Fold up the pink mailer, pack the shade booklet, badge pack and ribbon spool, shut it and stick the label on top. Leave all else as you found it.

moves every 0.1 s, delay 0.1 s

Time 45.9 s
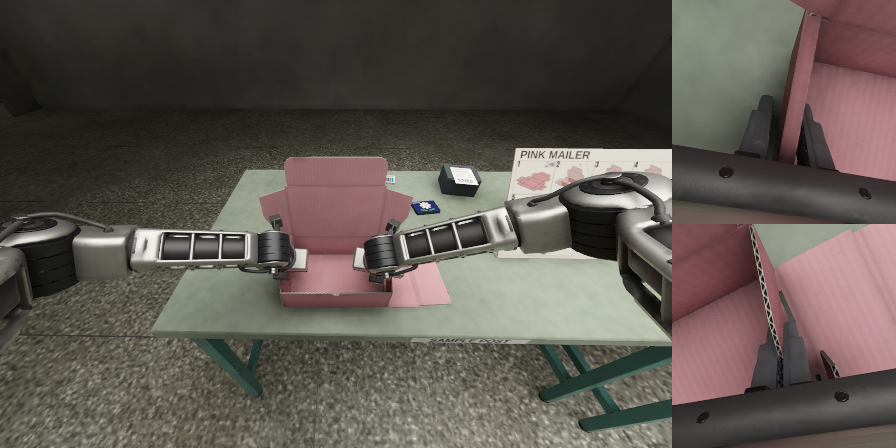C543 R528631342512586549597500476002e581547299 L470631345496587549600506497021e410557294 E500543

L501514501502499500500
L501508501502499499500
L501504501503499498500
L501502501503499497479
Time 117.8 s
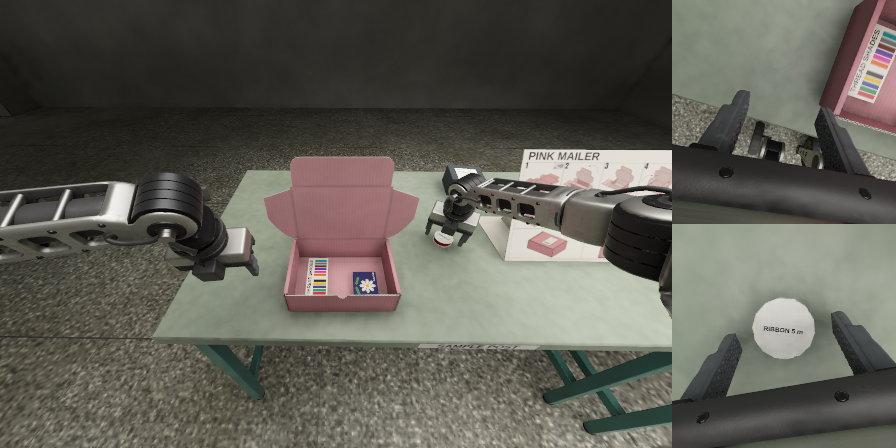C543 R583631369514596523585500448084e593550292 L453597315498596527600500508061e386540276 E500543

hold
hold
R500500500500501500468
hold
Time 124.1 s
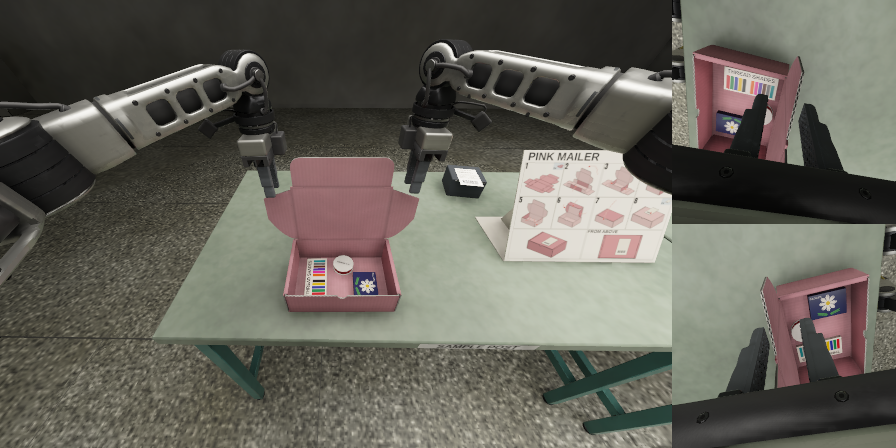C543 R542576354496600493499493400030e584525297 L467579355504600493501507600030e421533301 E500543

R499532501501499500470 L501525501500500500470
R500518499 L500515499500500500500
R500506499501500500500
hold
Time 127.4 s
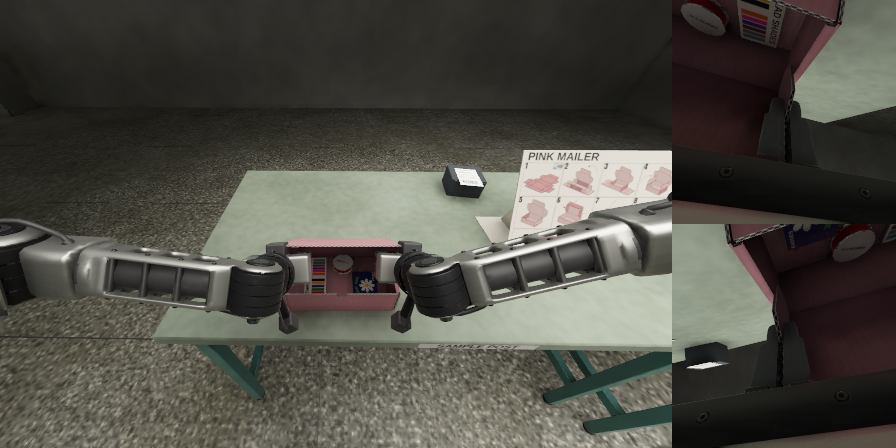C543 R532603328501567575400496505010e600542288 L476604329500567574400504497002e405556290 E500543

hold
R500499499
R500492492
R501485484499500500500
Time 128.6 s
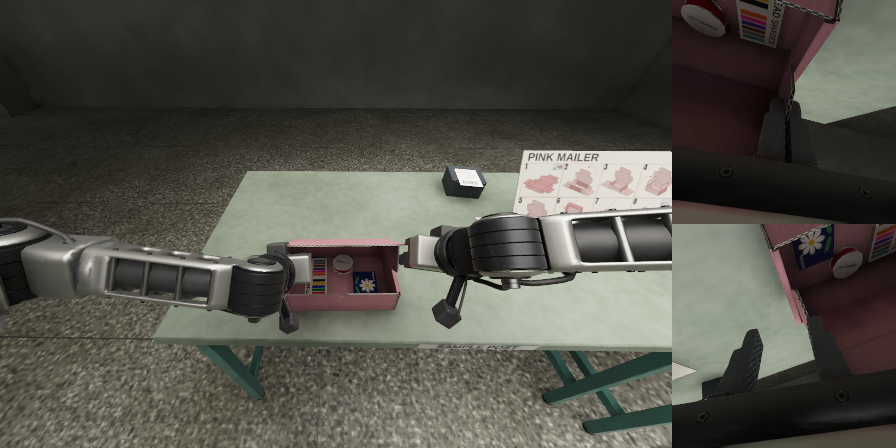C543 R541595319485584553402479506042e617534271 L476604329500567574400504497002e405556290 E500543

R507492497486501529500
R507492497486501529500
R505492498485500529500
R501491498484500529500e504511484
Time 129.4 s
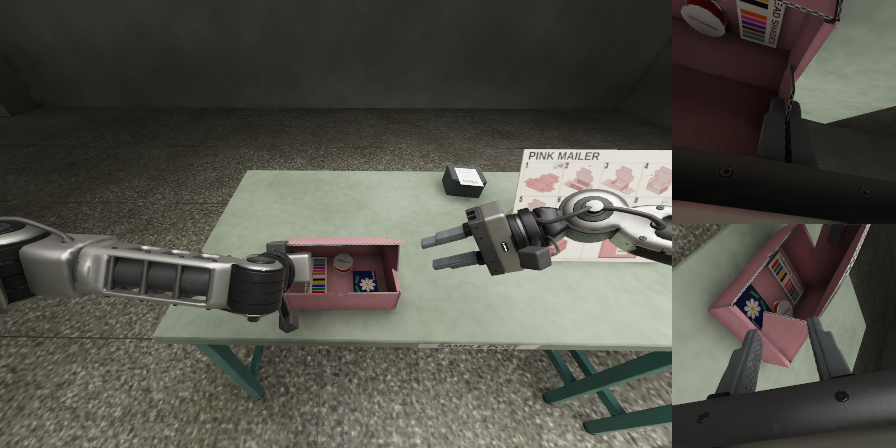C543 R544587317423560520447421531042e627539249 L476603329500567574400504497002e405556290 E500543

R489491500482498528500
R490491500482498527500
R487491501482498525500
R482492502484499522500
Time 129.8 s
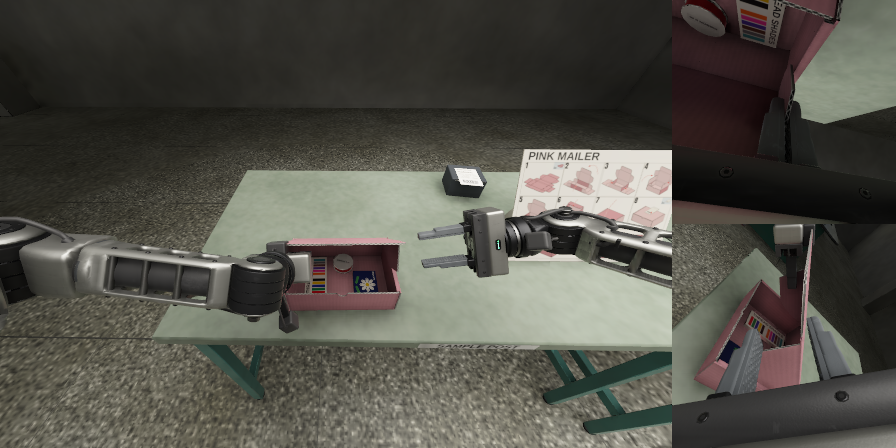C543 R539584317402522504484419556042e624546255 L476603329500567574400504497002e405556290 E500543

R476495501490499514500
R472499500
R480500499500500501500
R491500499500501500460
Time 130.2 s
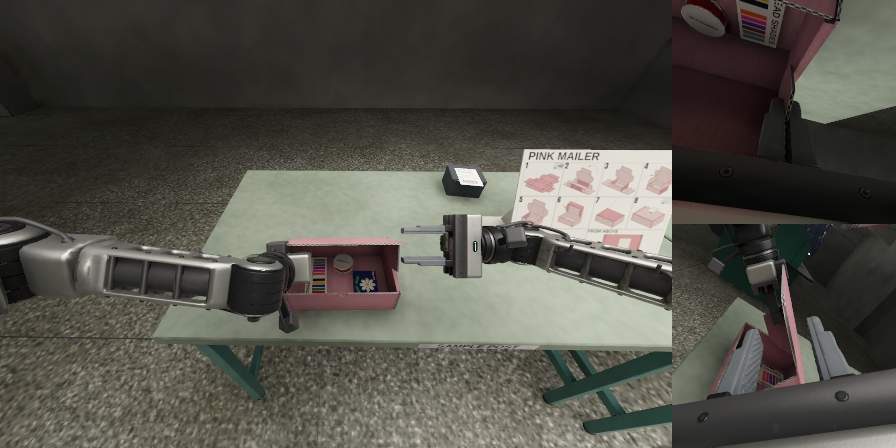C543 R529582318400500501500427568042e620553261 L476603329500567574400504497002e405556290 E500543

R498500500500500500460
R500500500500500500472
hold
hold
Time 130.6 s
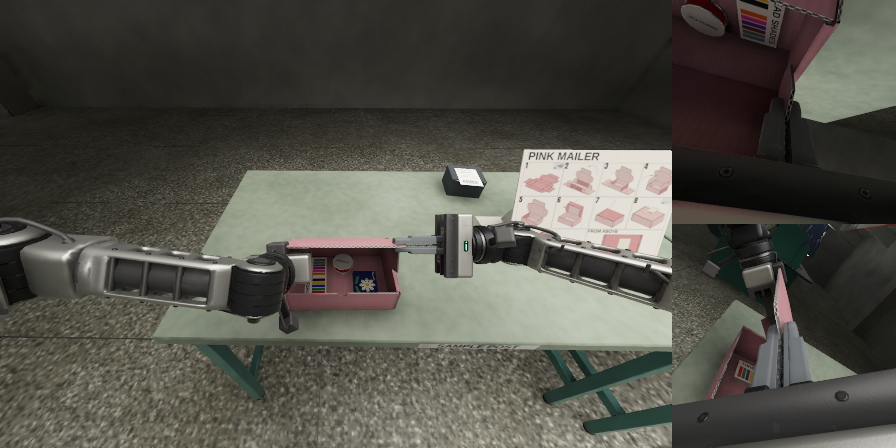C543 R527581318400499501501426567002e619554262 L476603329500567574400504497002e405556290 E500543

hold
L500499500500500500514
hold
hold
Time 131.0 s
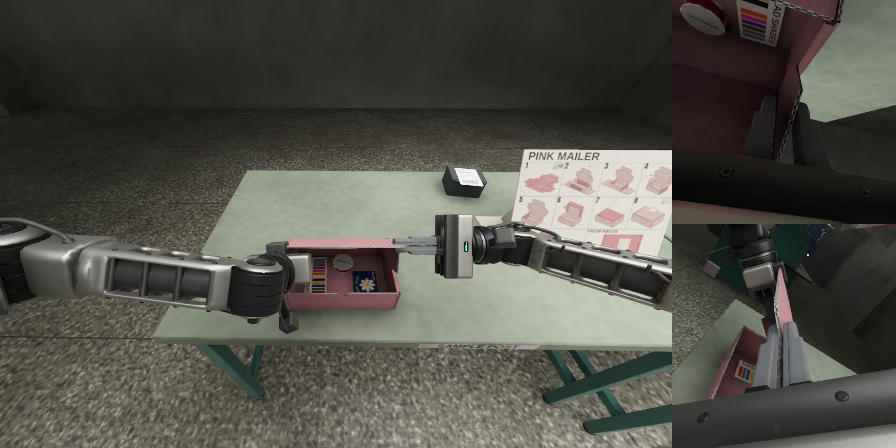C543 R527581318400500501501426567002e619554262 L476603329500566575400504497016e405556290 E500543

hold
L500497496
L500490488
L500484482497500500500
L500482480493500500500
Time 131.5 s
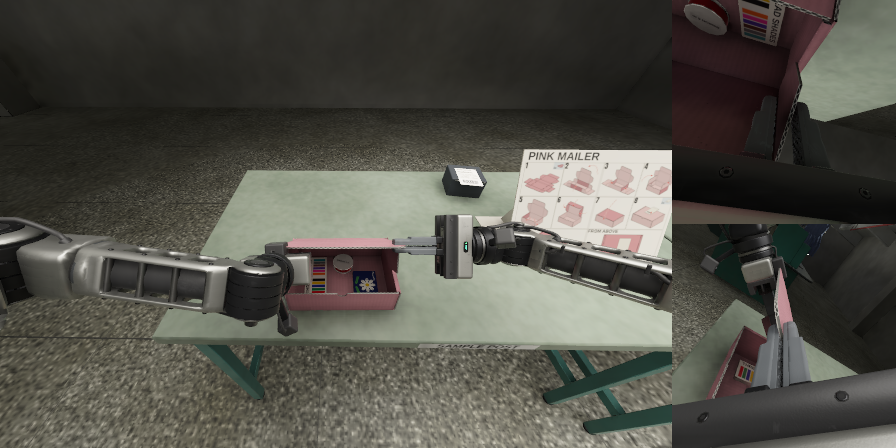C543 R527581318400500501501426567002e619554262 L476601326500567575400504497016e405556290 E500543

L494485484489500500500
L482491492487500500500
L476493500489506503500
L479488507494518508500
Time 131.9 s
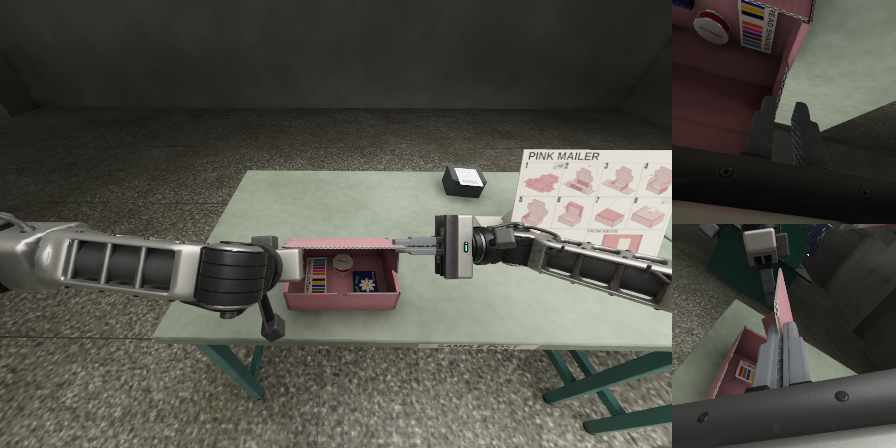C543 R527581318400500501501426567002e619554262 L474595320501575566400503497016e400551288 E500543

L483482510497528512500
L484480510498531514500e476471479
L488483512498532514500
L497488517496532514500
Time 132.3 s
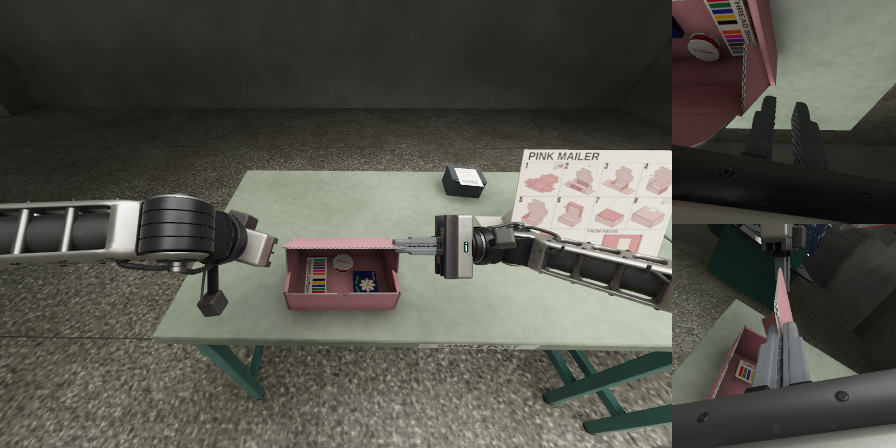C543 R527581318400500501501426567002e619554262 L465589323508581558404490527016e388540280 E500543

L508494523494531515500
L520501529492530516500
L528506533491530516500
L531507535490530516500
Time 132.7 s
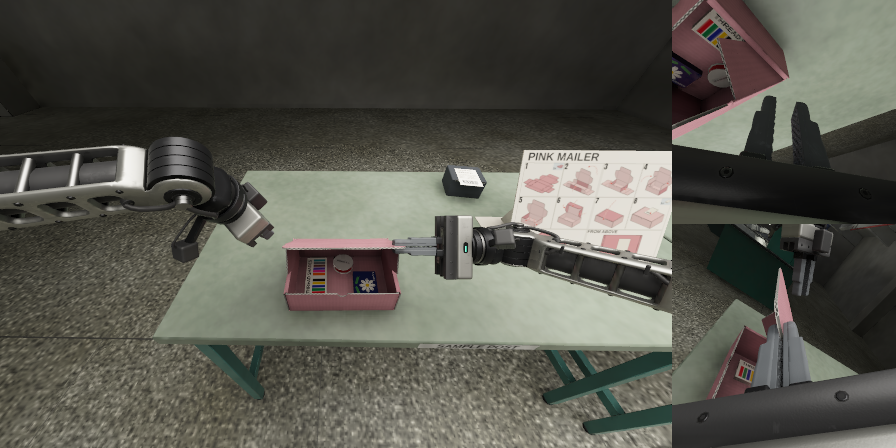C543 R527582318400500501501426567002e619554262 L467585333514589544435475572016e392534284 E500543

L532508536490529516500
L533509537491529516500
R501501500500500500500 L537513534492526514484
R501503499501500500500 L544521528494519510500
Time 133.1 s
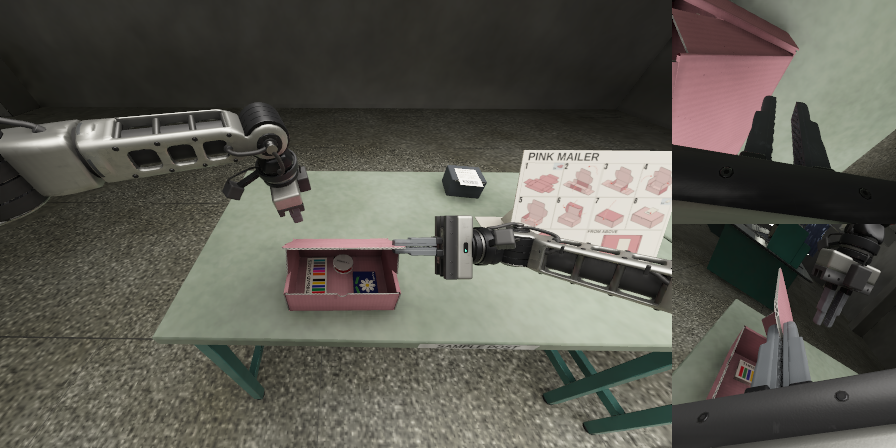C543 R527582318400500501501426568002e619554262 L482589349507597524480477595016e415532299 E500543

R501505497503500500500 L548530522496511507500
R501506497503500500500 L550535516499505503500
R501505498502500500500 L548538511
L540542508
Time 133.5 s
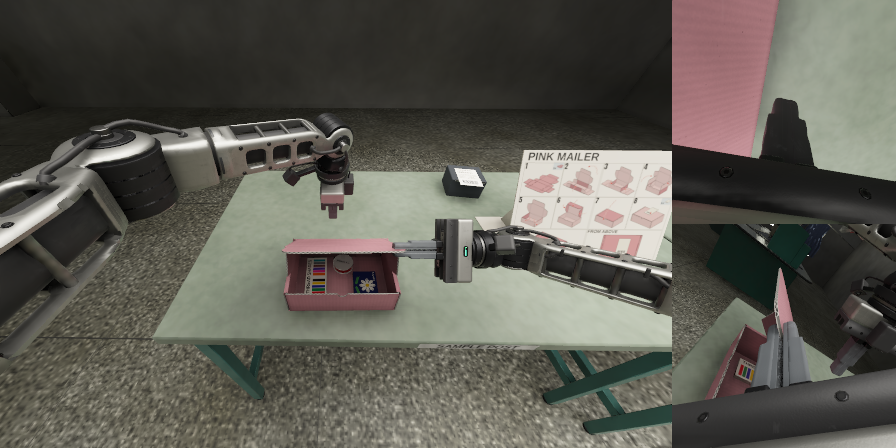C543 R527583316400500501501424565002e619555261 L502600358501599516501484599000e446538305 E500543

L528545504
L513546500
L503537498
L500519499
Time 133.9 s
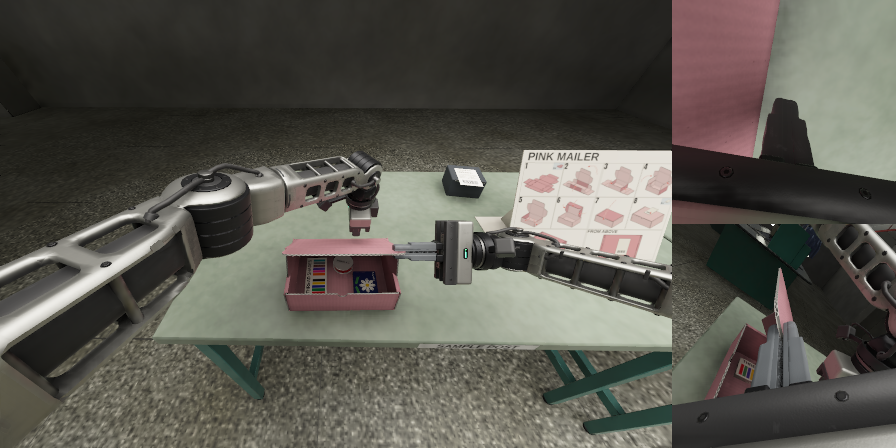C543 R527583316400500501501423564002e619555261 L515619360501599517501483599000e465549301 E500543

L500505500
hold
hold
R500503499508501500500
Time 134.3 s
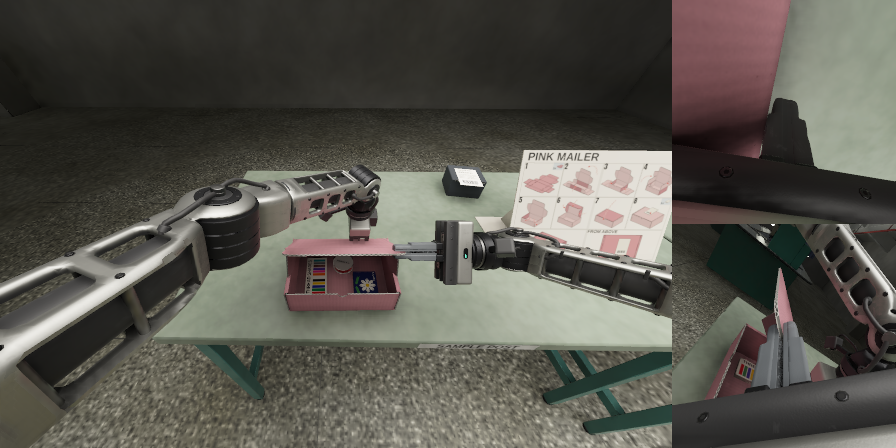C543 R527583316400500501501423564002e619555261 L515623360501598518501482598000e466551300 E500543

R500506498517501500500
R500509497528500500500
R501513496537500500500
R500515498543501500500e498511496
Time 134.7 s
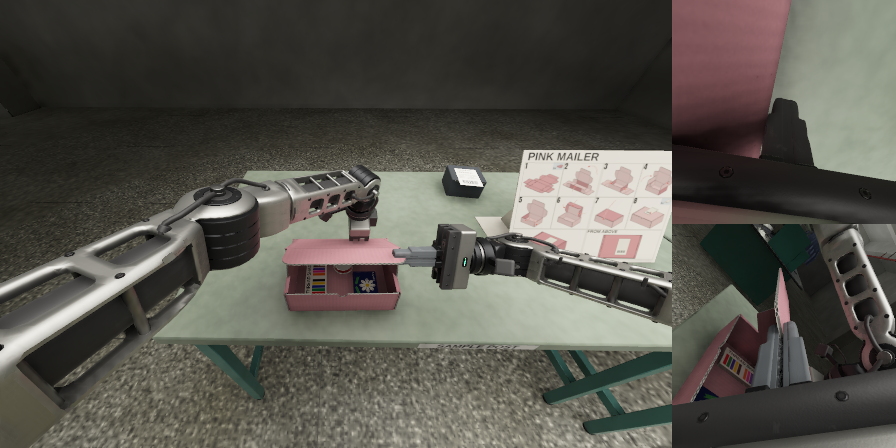C543 R527586314400500500500407538002e619557260 L515623360501598518501482598000e466551300 E500543

R500516500547501500500e496512498
R500516504548501500500e495514498
R500516506547501500500e493516499
R500515508546501500500e492516500
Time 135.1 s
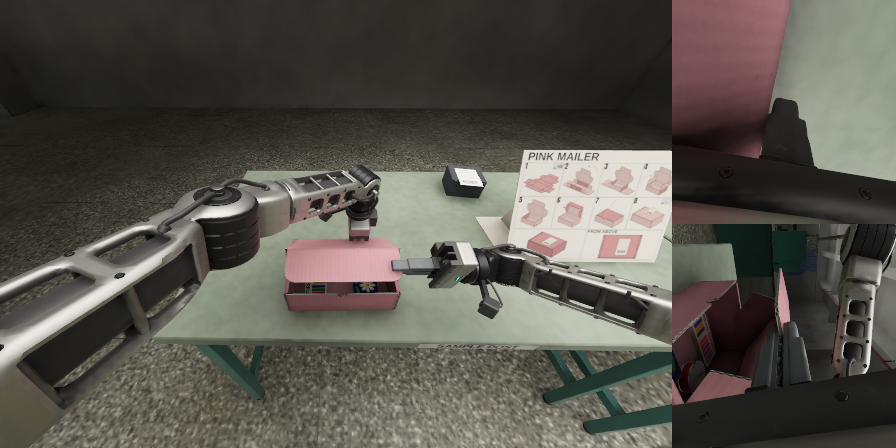C543 R527593314400500500500404471002e618562259 L515623360501598518501482598000e466551300 E500543

R500513510545501500500e491515501
R500510511540501500500e492513502
R500507510533501500500
R500504507520501500500
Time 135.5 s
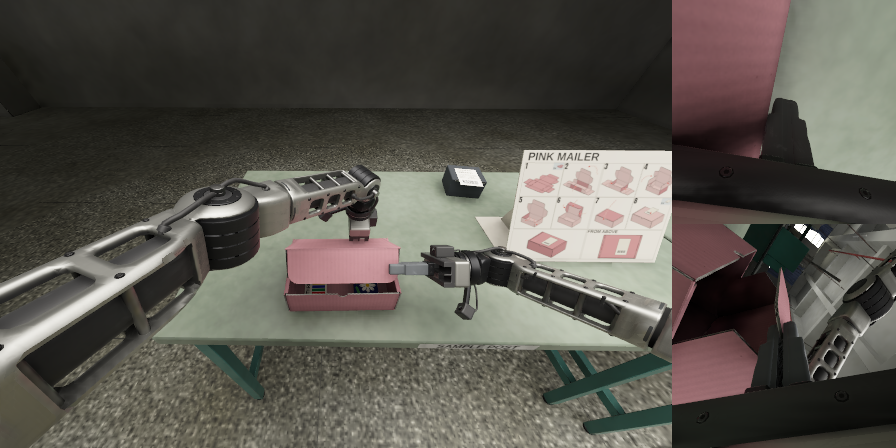C543 R527598317400500500500434425002e614569259 L515623359501598517501483598000e466551300 E500543

R500501503505501500500
R500496497484501500500
R500492492465501500500
R500489492457501500500
